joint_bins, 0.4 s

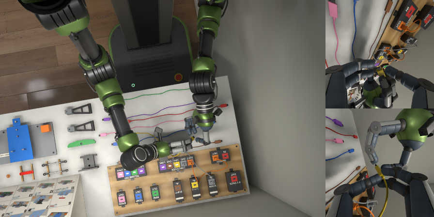R joints -12 11 90 42 -95 -72, 510 84 127, -4 99 -13, 7 14 99, 0, tips 0 -5 128, 12 12 132, -12 1 128. L joints -18 -20 128 -26 -38 -127, 494 98 120, 55 -31 -77, 83 33 46, 21, tips 0 19 129, 12 -18 130, -12 -19 131. Torso joints 635. Base. Camera 461 -22 1401, -7 2 -100, 18 98 0

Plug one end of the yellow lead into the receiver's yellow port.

128 142 121 102 125 91 0 128 127 129 128 127 127 128 127 129 133 140 142 153 66 135 22 128 121 125 128 133 126 128 133 126 128 128 128 128
